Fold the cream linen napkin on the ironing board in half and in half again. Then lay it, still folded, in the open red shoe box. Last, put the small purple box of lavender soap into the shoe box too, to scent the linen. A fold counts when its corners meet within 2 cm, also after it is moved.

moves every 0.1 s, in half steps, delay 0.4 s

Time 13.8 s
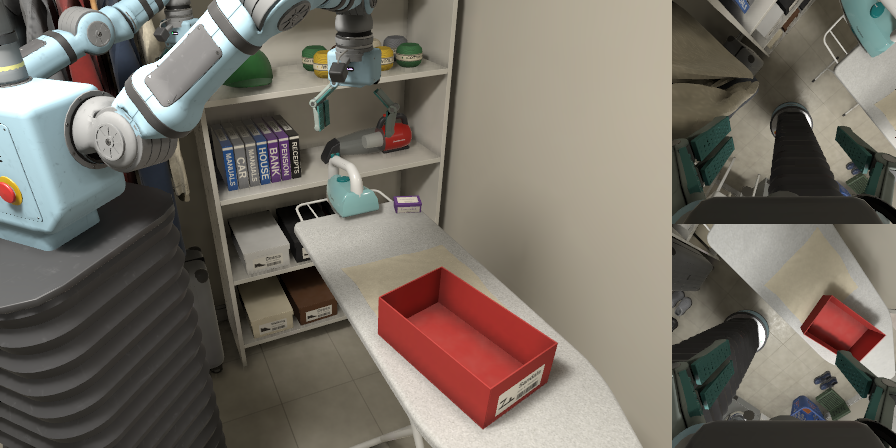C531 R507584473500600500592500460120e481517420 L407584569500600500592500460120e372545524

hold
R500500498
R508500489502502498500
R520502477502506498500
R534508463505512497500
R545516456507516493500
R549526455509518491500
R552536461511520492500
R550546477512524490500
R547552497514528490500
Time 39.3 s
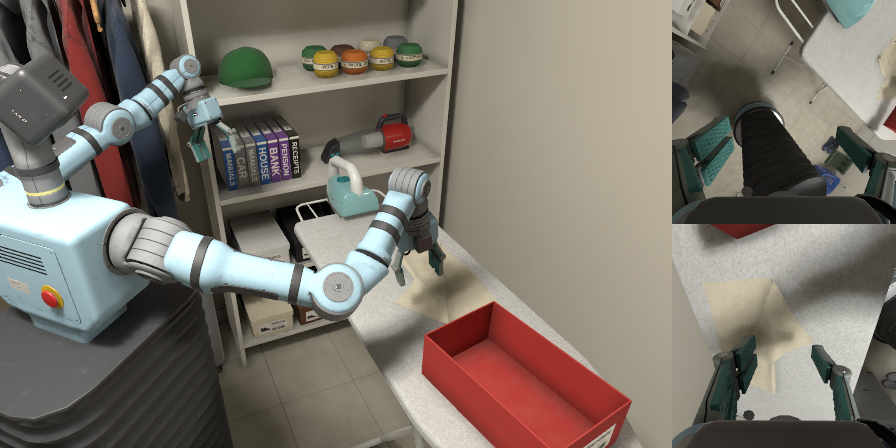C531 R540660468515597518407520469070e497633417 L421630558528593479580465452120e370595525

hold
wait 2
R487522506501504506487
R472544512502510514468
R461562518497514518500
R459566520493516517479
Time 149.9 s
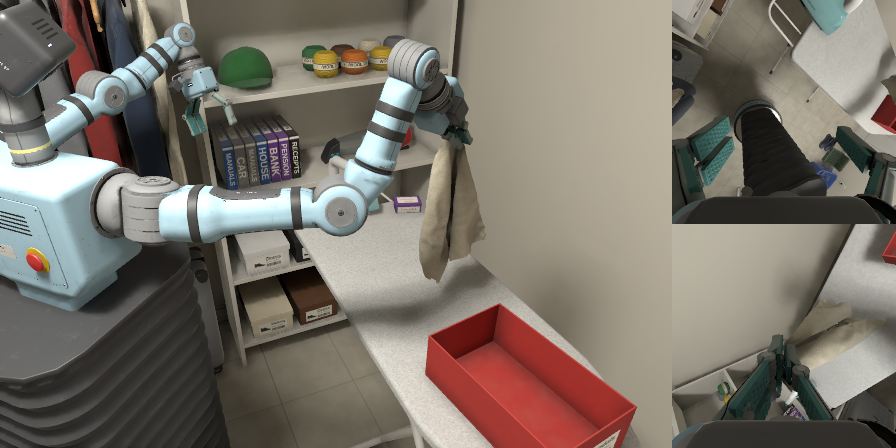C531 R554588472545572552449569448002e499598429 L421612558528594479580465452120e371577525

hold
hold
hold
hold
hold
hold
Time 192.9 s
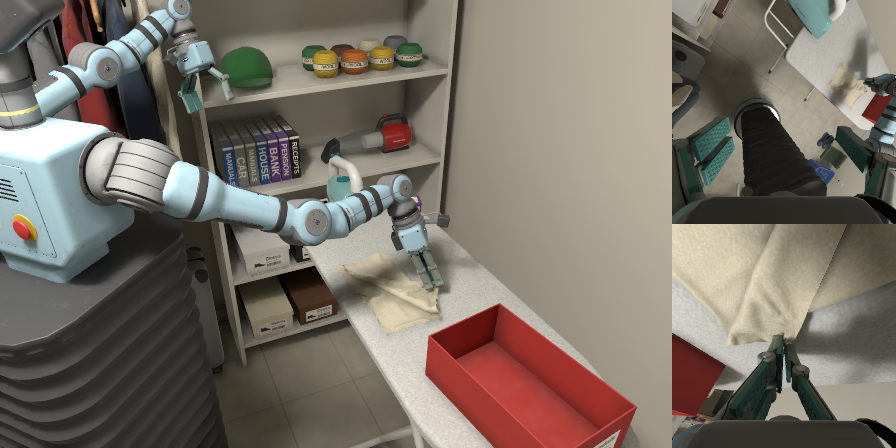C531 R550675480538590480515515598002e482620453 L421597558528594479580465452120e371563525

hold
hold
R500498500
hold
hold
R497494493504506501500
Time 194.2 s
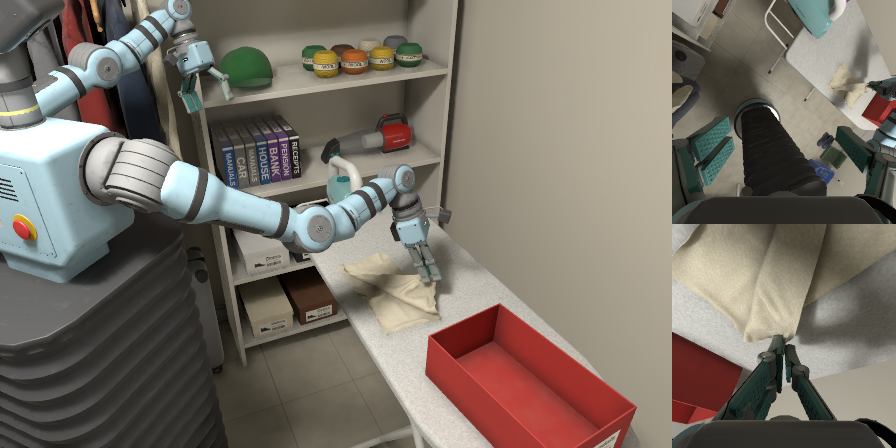C531 R548669477534593482530507595002e484621446 L421597559528593479580465452120e371563525

R474494470513534506500
R474496468511534506500
R474500468509534505500
R472506468509536507500
R472510468507536505500
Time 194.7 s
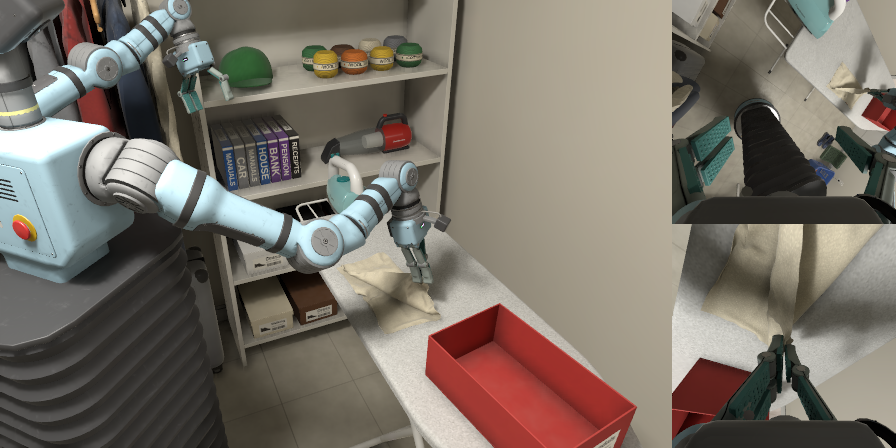C531 R542664469524596489555495583002e488620432 L421597558528593479580465452120e371563525

R472514468505536505500
R472520468506534503500
R471526467506534503500
R471532467506532503500
R474536470508528501500
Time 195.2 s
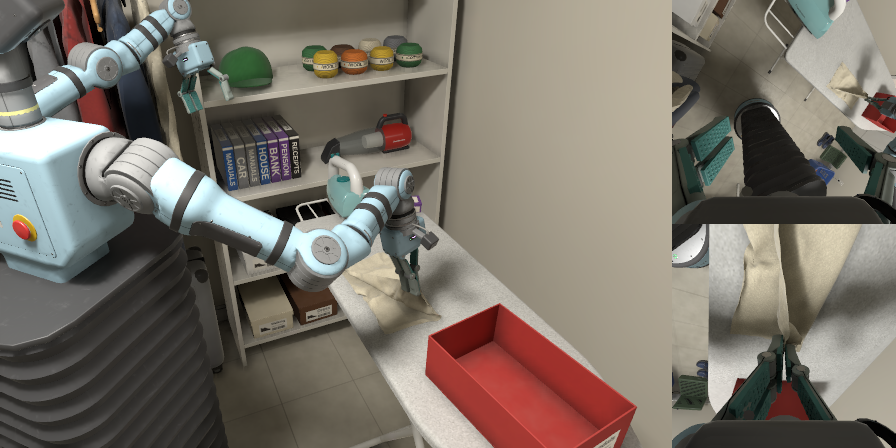C531 R536665462519598491576491564002e489617418 L421597558528593479580465452120e371563525

R479530477508522501500
R484520483506514501500
R491508491504508501500
hold
hold
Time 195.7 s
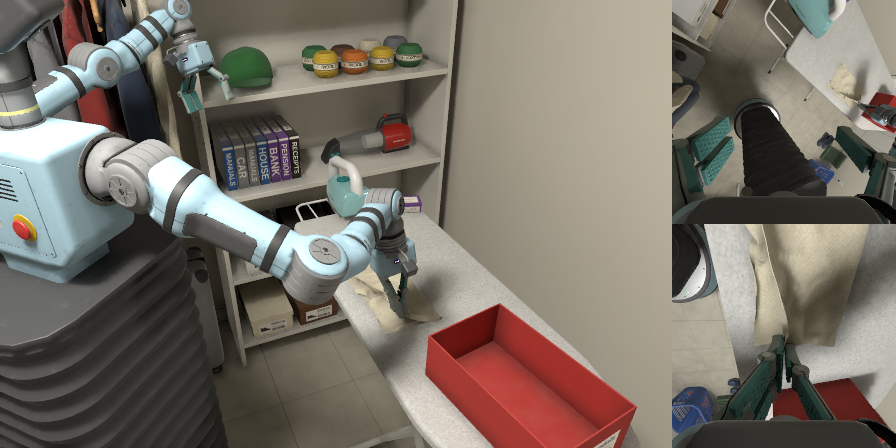C531 R528672453515598492593489536002e489612405 L421597558528593479580465452120e371563525

hold
R498506500499498506500
R496512497498498512500
R493516495498498514500
R493518495498496516500
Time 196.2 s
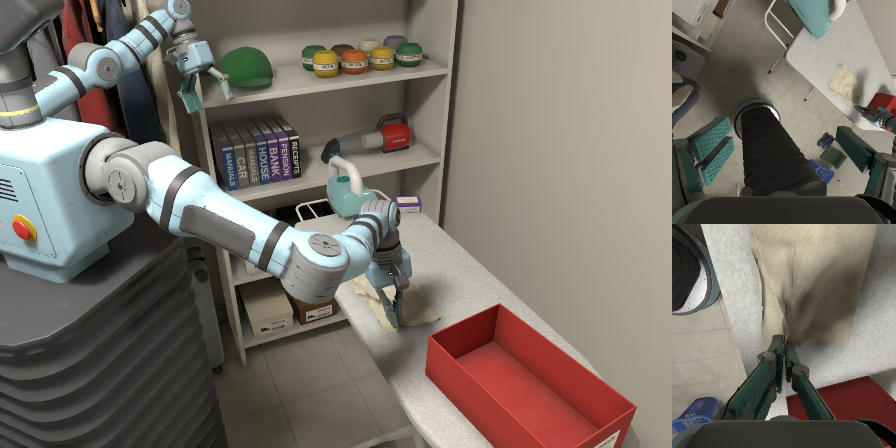C531 R526675450514599494595488529002e490608401 L421597558528594479580465452120e371563525

R494516497498496514500
R494510497499498510528
hold
R496500499
R487498494
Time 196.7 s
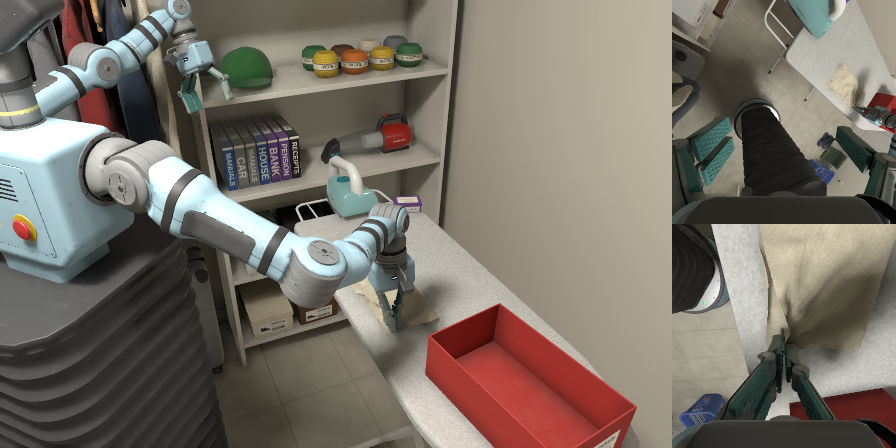C531 R525678450506600493595497531002e489613404 L421597558528594479580465452120e371563525

R473498490
R468500487
R468498487
R470490487498500502500
R475482490493502503508
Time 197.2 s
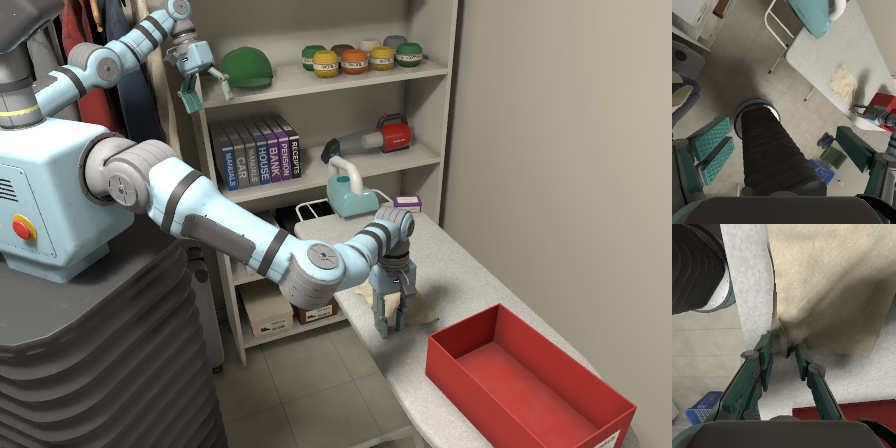C531 R523680449500600492595503532030e488614405 L421597558528594479580465452120e371563525

R490468501491508503500
R504458511492516501522
R513464518494526499500
R517474521498532498519
R519480523501534496500
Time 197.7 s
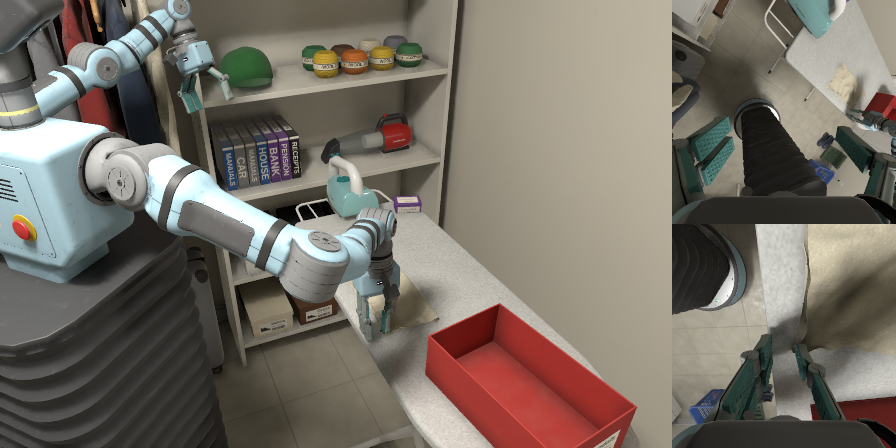C531 R516678446500600491595503532030e490606399 L421597558528594479580465452120e371563525

R519480525503536496521
R520480525503536496500
R521482523505534497521
R519482525505534497500
R519480525503534496518
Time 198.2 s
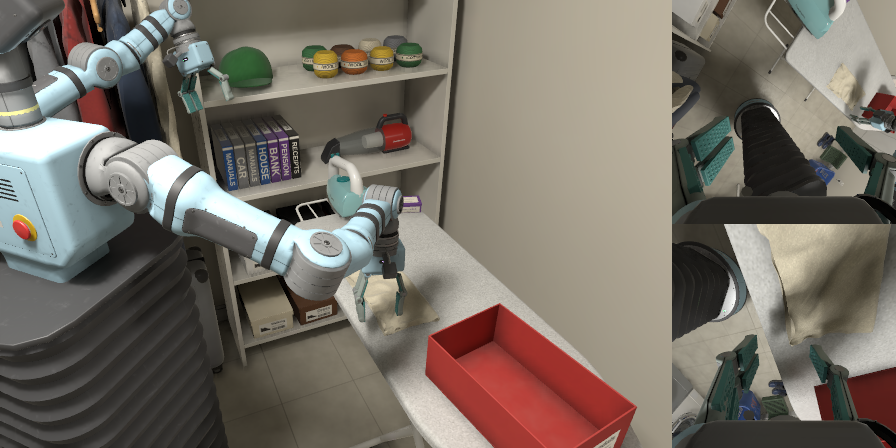C531 R519669450498599487600503509066e490610405 L421597558528594479580465452120e371563525

R517482523501530496500
R515486518501526496508
R510490514500520498500
R507494509500512498500
R503496505
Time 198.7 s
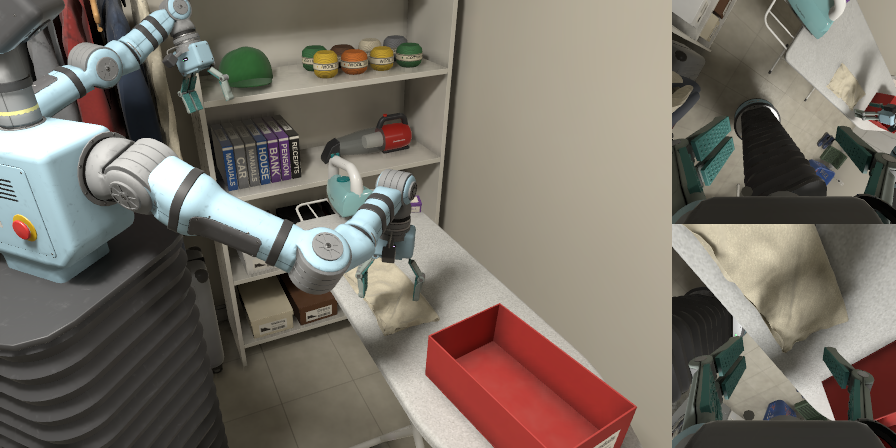C531 R524664457496600491597501476102e491614414 L421597558528594479580465452120e371563525

R500498502500502498500
hold
hold
R496500516504506501497
R489504535508516501493
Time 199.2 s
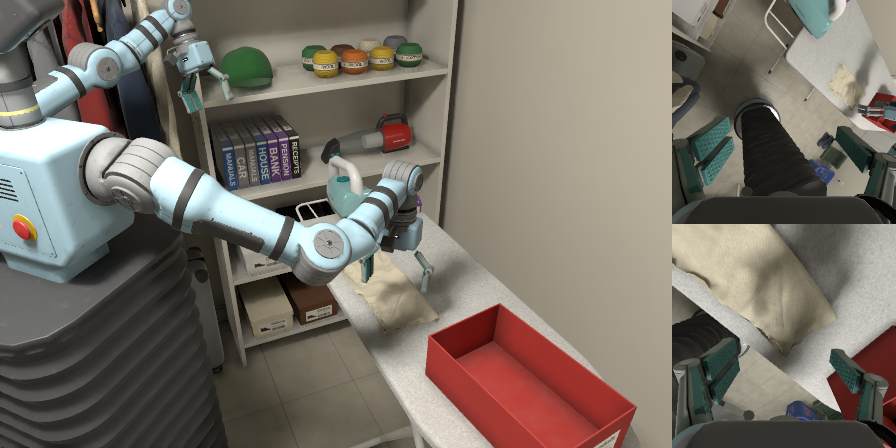C531 R527662460496600492592500461110e491615420 L421597558528594479580465452120e371563525

R484506552512524500500
R480506566514530500494
R477508573514534500500
R474508579510536499495
R476508581506536501500
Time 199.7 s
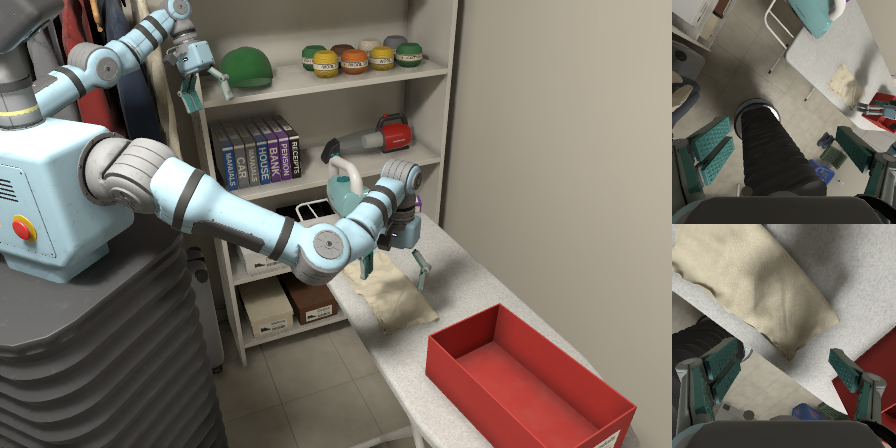C531 R526662463496600494590501457108e490616421 L421597558528594479580465452120e371563525

R475508583502538502495
R475508583500538502500
R475506583500536500496
R476506579500534500500
R477506575500534500500
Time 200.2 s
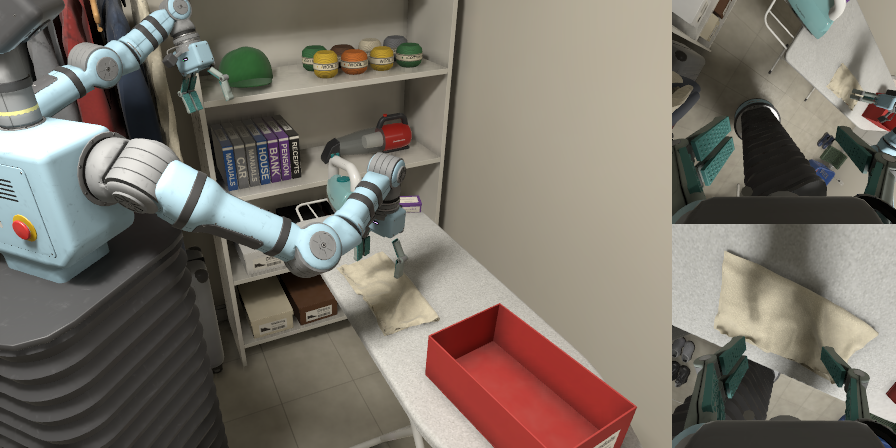C531 R520664481496600505573506432092e486623435 L421597558528594479580465452120e371563525

R481504558500526500500
R488502539502516500500
R495502519502508500500
R499500504502502498497
hold
